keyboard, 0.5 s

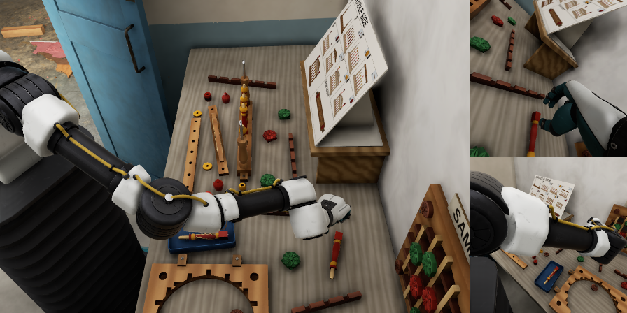R 190 926 611, 20 98 8, 50 -17 85, 30, tips 14 24 125, 24 69 126, 7 69 126, -10 40 66, -22 39 60. Base. Camera 1024, -5 73 68, 100 6 0

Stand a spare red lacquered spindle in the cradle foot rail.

> d8 f2 s14 i3 e18 j6 x1
